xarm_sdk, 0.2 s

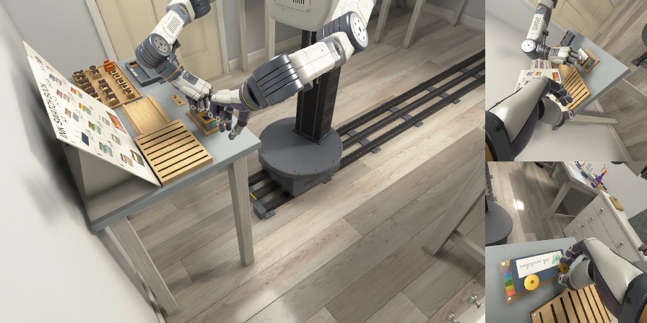R 617 52 870, 0 0 -100, -51 86 0, 20, tips 16 28 124, 24 63 126, 6 64 125, -10 40 66, -22 39 60. L 710 275 977, 27 -17 -95, 23 97 -11, 13, tips 15 -33 125, 24 -60 125, 7 -61 126, -10 -40 66, -21 -39 60. Base. Camera 1077 716 1467, -46 -51 -72, -69 72 -6
right.set_servo_cartesian([617.3, 51.7, 870.4, -179.9, 0.0, -149.5])
right.set_gripper_position(181)
right.move_thumb(15.5, 28.0, 124.3)
right.move_index(24.2, 63.1, 125.8)
right.move_middle(6.3, 63.6, 125.5)
right.move_ring(-10.1, 40.5, 65.8)
right.move_little(-21.6, 39.1, 59.8)
left.set_servo_cartesian([710.3, 275.5, 977.5, -173.7, 17.7, 168.4])
left.set_gripper_position(117)
left.move_thumb(14.7, -32.7, 124.7)
left.move_index(24.1, -60.5, 125.1)
left.move_middle(6.5, -61.2, 125.6)
left.move_ring(-9.7, -39.8, 66.2)
left.move_little(-21.2, -38.7, 59.9)
base.move(0.0, 0.0, 0.0)

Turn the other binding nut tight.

right.set_servo_cartesian([617.4, 51.9, 870.3, -179.9, 0.0, -149.5])
right.set_gripper_position(36)
right.move_thumb(15.8, 35.4, 122.4)
right.move_index(22.9, 59.1, 124.5)
right.move_middle(6.3, 60.5, 124.1)
right.move_ring(-10.1, 40.4, 63.8)
right.move_little(-20.6, 39.1, 57.8)
left.set_servo_cartesian([710.3, 275.6, 977.5, -173.6, 17.8, 168.4])
left.set_gripper_position(121)
left.move_thumb(14.7, -32.5, 124.7)
left.move_ring(-9.7, -39.8, 66.3)
left.move_little(-21.0, -38.7, 59.9)
base.move(-0.1, 0.0, 0.0)
